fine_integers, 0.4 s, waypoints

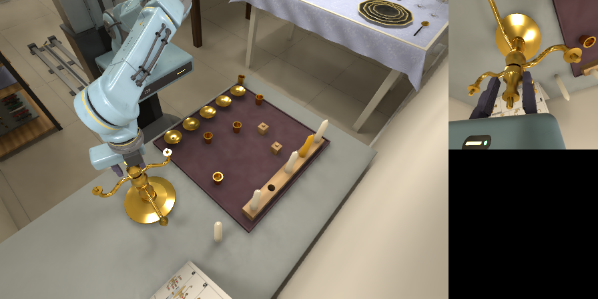R 594 -308 190, 0 0 -100, 35 94 0, 41. Camera 941 -390 684, -39 42 -82, 72 70 2
59357,-30762,19039,5598,30894,55,4062

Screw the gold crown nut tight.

58737,-30327,18957,-688,31399,51,4062
